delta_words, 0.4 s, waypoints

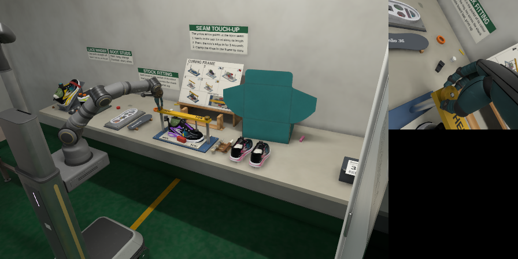R -264 739 1640, 0 100 -1, 8 1 100, 20, tips 10 21 104, 22 51 104, 3 57 106. Base. Camera 922, -3 48 87, 100 7 0

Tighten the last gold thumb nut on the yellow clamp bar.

R right 1 cw 37 close 15t507534484i495484492m501484494 B500500500
